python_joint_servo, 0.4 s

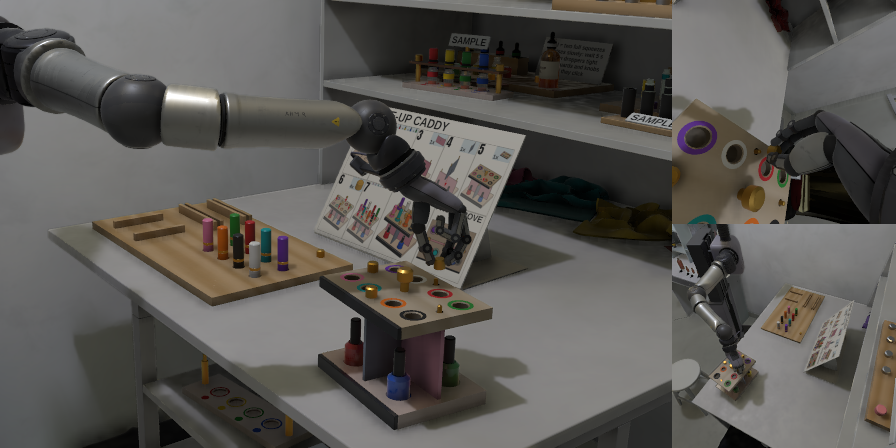R joints 100 116 78 72 -111 -51 10, 205 -737 940, -16 -12 -98, 62 -78 0, 8, tips 13 28 104, 20 47 105, 5 50 105, -9 36 47. Torso joints 791. Base. Camera -838 -1145 1327, 84 46 -30, 48 -88 2
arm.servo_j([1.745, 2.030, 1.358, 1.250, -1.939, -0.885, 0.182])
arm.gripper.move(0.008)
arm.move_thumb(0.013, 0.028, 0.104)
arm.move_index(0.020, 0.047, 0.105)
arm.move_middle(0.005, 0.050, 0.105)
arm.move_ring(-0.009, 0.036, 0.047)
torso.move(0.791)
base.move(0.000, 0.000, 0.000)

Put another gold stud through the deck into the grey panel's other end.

arm.servo_j([1.743, 2.029, 1.351, 1.255, -1.948, -0.879, 0.199])
arm.gripper.move(0.000)
arm.move_thumb(0.014, 0.039, 0.101)
arm.move_index(0.019, 0.043, 0.103)
arm.move_middle(0.005, 0.044, 0.103)
arm.move_ring(-0.009, 0.035, 0.048)
